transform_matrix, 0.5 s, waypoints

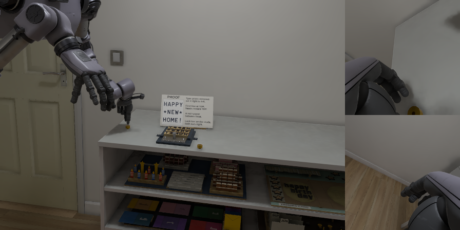R 430 -247 345, 0 0 -100, 100 0 0, 96, tips 15 -12 123, 26 105 124, 5 106 125, -16 106 122, -40 102 103. L 51 530 48, 0 0 -100, 57 -82 0, 35, tips 15 -22 125, 23 -72 125, 5 -71 125, -11 -40 66, -27 -38 59. Base. Camera 995 -967 558, -40 88 -26, 90 43 4
right matrix: 0.000 1.000 0.003 0.430 1.000 0.000 0.001 -0.247 0.001 0.003 -1.000 0.345; gripper: 0.096; thumb: 0.015 -0.012 0.123; index: 0.026 0.105 0.124; middle: 0.005 0.106 0.125; ring: -0.016 0.106 0.122; little: -0.040 0.102 0.103
left matrix: 0.822 0.570 -0.001 0.051 0.570 -0.822 0.002 0.530 0.000 -0.002 -1.000 0.048; gripper: 0.035; thumb: 0.015 -0.022 0.125; index: 0.023 -0.072 0.125; middle: 0.005 -0.071 0.125; ring: -0.011 -0.040 0.066; little: -0.027 -0.038 0.059
base: 0.000 0.000 0.000

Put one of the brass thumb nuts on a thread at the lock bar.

left matrix: 0.822 0.569 -0.002 0.052 0.569 -0.822 0.002 0.530 -0.001 -0.003 -1.000 0.028; thumb: 0.015 -0.022 0.124; ring: -0.012 -0.040 0.066
